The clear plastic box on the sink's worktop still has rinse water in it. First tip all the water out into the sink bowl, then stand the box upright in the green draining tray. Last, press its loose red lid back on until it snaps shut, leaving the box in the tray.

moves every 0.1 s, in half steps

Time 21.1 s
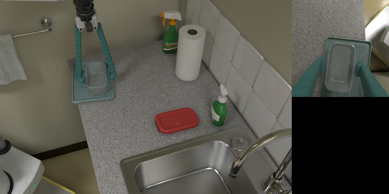C547 R445727491500600500401500485108e342593420

R500476500500500500520
R501450499500498500500
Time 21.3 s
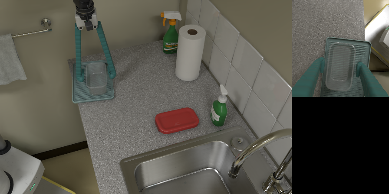C547 R446724492500600500401500485108e342592419

R509424495500494500500
R520416486499488501500
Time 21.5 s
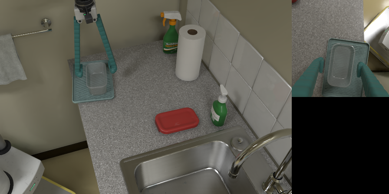C547 R447715491500600501402500482119e341592419

R540440472497476500500
R560478462497466500500
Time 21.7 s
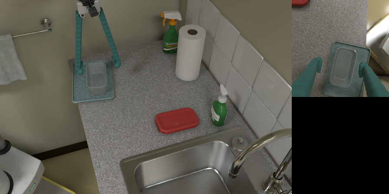C547 R450710489500600500403500475128e342592419

R570498457497460500500
R572502456496460499500
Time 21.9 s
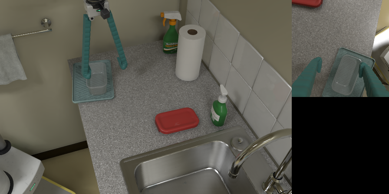C547 R457710484500600500408500462128e347593420

R569500456496460496500
R569504456496460496500
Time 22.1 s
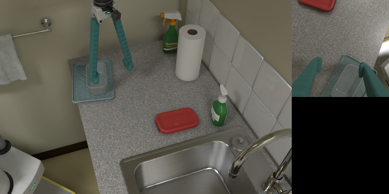C547 R464710480500600500414500448128e351594420

R569502456497460497500
R570504457497460497500
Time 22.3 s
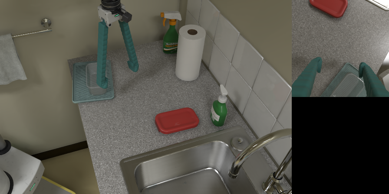C547 R474711474500600500426500433128e355595421

R570508457497460497500
R567508457496460496500
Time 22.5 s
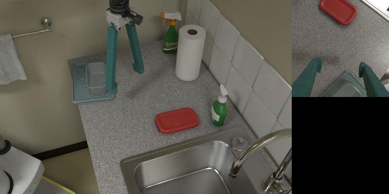C547 R479711470501600500433500425128e360596421

R569510456496460496500
R567510457497460497500
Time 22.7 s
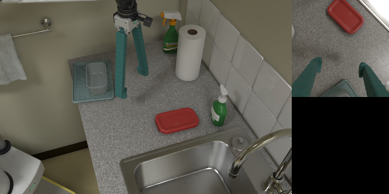C547 R486712466501600499445500416128e365597421

R569514456497462497500
R570514457499462496500
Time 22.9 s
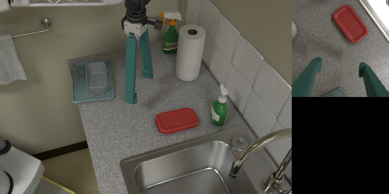C547 R494714461501600499458500409128e370598421

R567514457499460496500
R569514456499460499500
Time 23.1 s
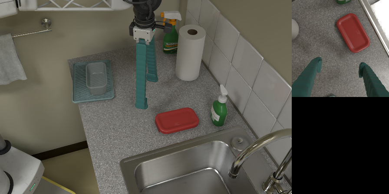C547 R503715456502600500476501403128e376600421

R567516457499460499500
R570516457497460497500
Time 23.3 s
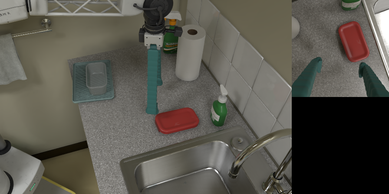C547 R510717451501600501490501400128e382602420

R567514457499460496500
R567516457500462497500
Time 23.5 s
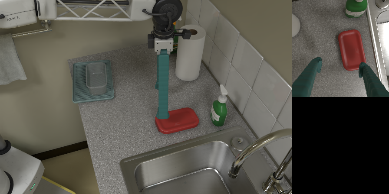C547 R515718448502600501502501400128e388604419

R567514457499462499500
R564516460497464497500
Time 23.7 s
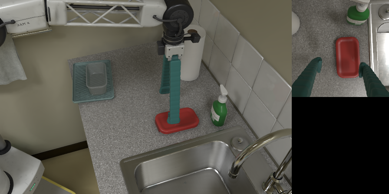C547 R524720442501600502519501402128e395607418

R552512467497470497500
R534506475499480496500
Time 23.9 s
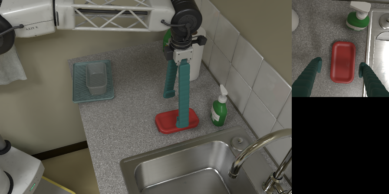C547 R528721439502600502527501404128e400610417

R517504489499490499500
R504500496499496499500
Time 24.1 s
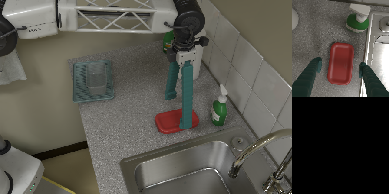C547 R531722438502600502532501405128e402610417

hold
hold
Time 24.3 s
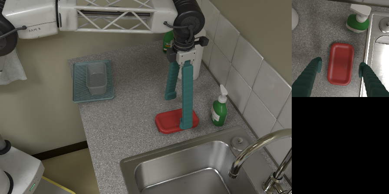C547 R531722438502600501532500405128e402610417

hold
R500512500
